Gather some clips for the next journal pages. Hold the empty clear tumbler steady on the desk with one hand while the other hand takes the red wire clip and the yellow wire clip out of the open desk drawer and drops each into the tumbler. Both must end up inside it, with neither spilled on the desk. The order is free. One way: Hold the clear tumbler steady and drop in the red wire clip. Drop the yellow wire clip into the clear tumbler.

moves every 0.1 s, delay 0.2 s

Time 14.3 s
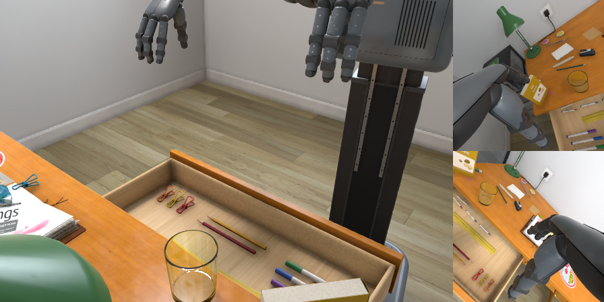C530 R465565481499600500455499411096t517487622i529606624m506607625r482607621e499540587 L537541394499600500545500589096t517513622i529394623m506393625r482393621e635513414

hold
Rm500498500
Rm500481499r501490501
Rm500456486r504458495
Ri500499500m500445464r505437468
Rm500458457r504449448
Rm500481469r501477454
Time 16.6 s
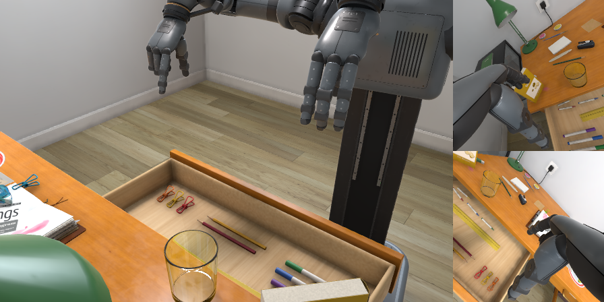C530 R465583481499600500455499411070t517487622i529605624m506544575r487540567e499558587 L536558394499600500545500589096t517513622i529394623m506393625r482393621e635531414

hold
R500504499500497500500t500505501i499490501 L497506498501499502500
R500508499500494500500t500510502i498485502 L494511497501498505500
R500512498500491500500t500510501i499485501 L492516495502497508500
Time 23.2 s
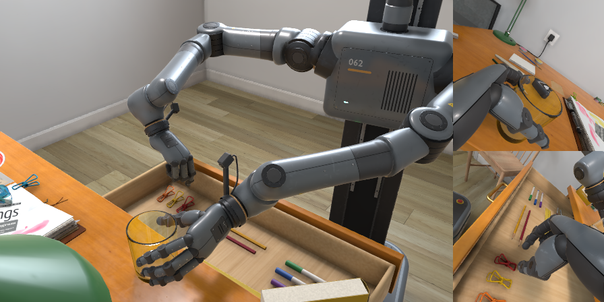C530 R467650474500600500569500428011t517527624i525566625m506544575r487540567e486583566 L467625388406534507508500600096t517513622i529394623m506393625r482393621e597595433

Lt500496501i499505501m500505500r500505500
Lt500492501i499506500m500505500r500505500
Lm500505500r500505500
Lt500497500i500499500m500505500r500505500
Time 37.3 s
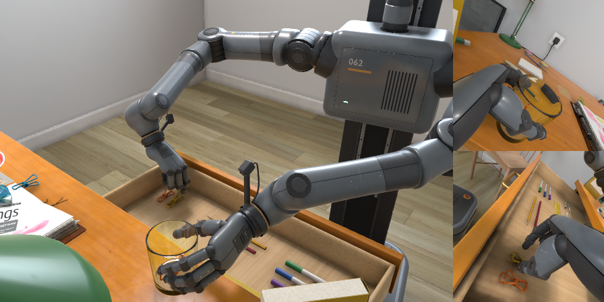C530 R462664482500600500570500429012t517526624i525566625m506544575r487540567e487589567 L476625382406534508508500600080t517502624i528404625m506406624r483408621e607597425

Rt500507500i500494500 Li501503501r499503500
R500501500t500507500 Li501504500r499503500
Rt500506500i500494500 Li501504500r499503500
R500500500t500502499i500498499 Li501504500r499503500
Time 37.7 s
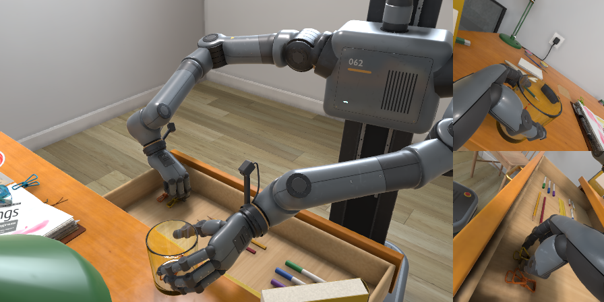C530 R462669482500600500570500429007t517530624i525563625m506544575r487540567e487592567 L476625382406534508508500600081t517502624i528403625m506406624r483408621e607597425

Rt501505498i500494498m500500498r500500498 Li501503501r500503501
R500501500t501506498m500500497r500500497 Li501503501r500503501
Rt501507498i500494498m500500497 Li501503501r499503500
Rm500500497r500500497 Li501503501r499502500
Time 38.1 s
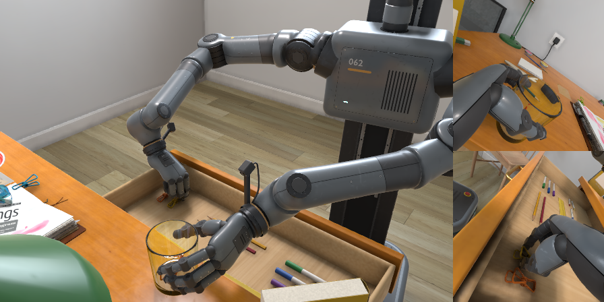C530 R462669482500600500570500429002t517533624i525560625m506544575r487540567e487592567 L476625382406534508508500600080t517502624i528404625m506406624r483408621e607597425

R500500500m500500497r500500497 Li501503501r499502500
Rm500500497r500500497 Li501504500r499503500
R500501500m500500497r500500497 Li501504500r499503500
Rm500500497 Li501504500r499503500
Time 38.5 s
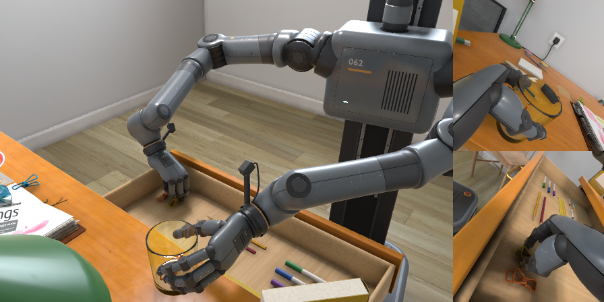C530 R462670482500600500570500429001t516534623i525559624m506544570r487540563e487593567 L476625382406534508508500600081t517502624i528403625m506406624r483408621e607597425

Rm500500497r500501498 Li501503501r499503500
Li502502501r499503500
R500501500 Li502503501r499503500
Li501503501r499503500
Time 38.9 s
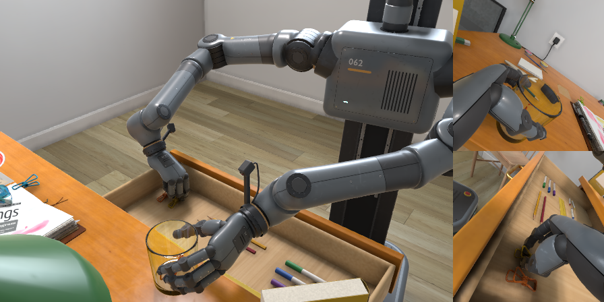C530 R462670482500600500570500429000t516534623i525559624m506544567r487541560e487593567 L476625382406534508508500600080t517502624i528404625m506406624r483408621e607597425

Rm500501499r500501499 Li501504501r499503501
R501501500 Li501504500r499503501
Li501504500r499503500
R500500500 Li502503500r499502500
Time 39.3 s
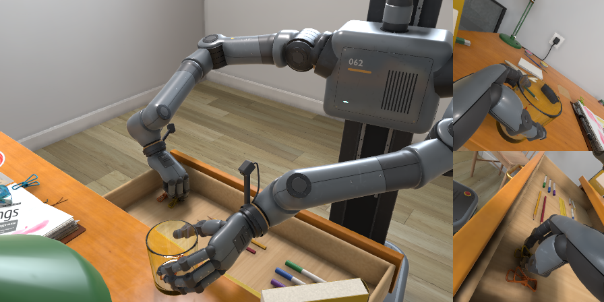C530 R462670482500600500570500429000t516535623i525559624m506544566r487541559e487593567 L476625382406534508508500600081t517502624i528403625m506406624r483408621e607597425

Li502502501r499502500
R500501499 Li502503501r499503500
Li502503501r499503500
R500500500 Li502504501r499503500
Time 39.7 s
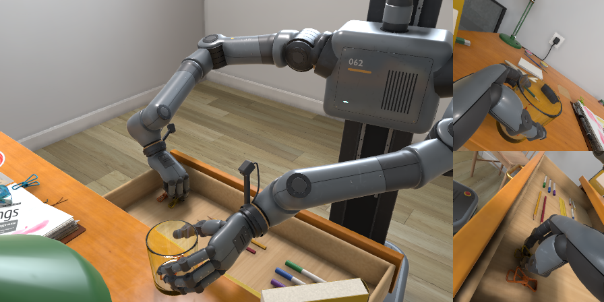C530 R462670482500600500570500429000t516535623i525559624m506545565r487542558e487593567 L476625382406534508508500600080t517502624i528404625m506406624r483408621e607597425

Li502504501r499503500
Li502504500r499503500
Li502504500r499503500
R500495500 Li502503500r499503500
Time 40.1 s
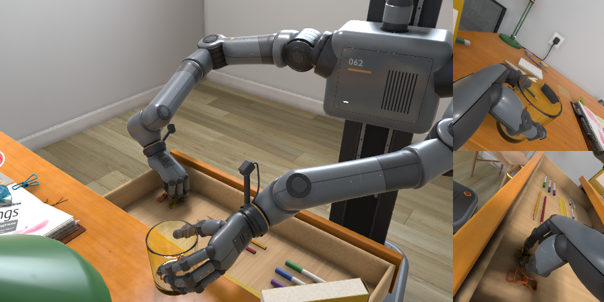C530 R462670482500600500570500429000t516535623i525559624m506545565r487542558e487593567 L476625382406534508508500600081t517502624i528404625m506406624r483408621e607597425

R500488500 Li502502501r499503501
R500479500 Li502502501r499503501
R500471499 Li502503501r499503500
R501463492500502500500 Li502504501r499502500
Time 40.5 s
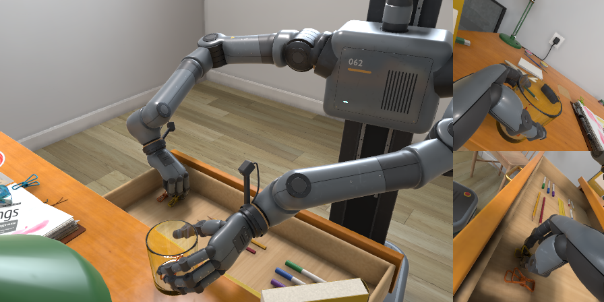C530 R462668482500600500570500429000t516535623i525559624m506545565r487542558e487591567 L476625382406534508508500600080t517502624i528404625m506406624r483408621e607597425

R502458485500504500500e498476497 Li502504501r499502500
R503455477500505500500e496479493 Li502504500r499503500
R504455472500506500500e495483489 Li502504500r499503500
R504456470500507499500e496486489 Li502503500r499503500
